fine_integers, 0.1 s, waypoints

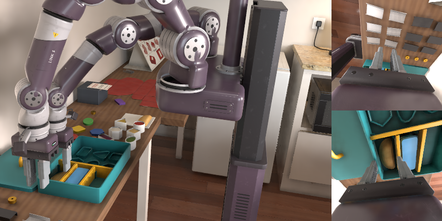R 420 210 65, 0 -1 -100, -100 2 0, 56. L 360 424 147, -1 0 -100, 100 -1 -1, 24. Base. Camera -76 1163 669, 16 -92 -37, -98 -20 6
42023,21049,6523,21981,-22370,97,5601,36030,42424,14709,-22291,-22040,67,2391,0,0,0

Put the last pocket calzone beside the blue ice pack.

42006,20972,6762,22090,-22285,99,5601,36031,42411,14715,-22263,-22184,53,2391,1,61,1
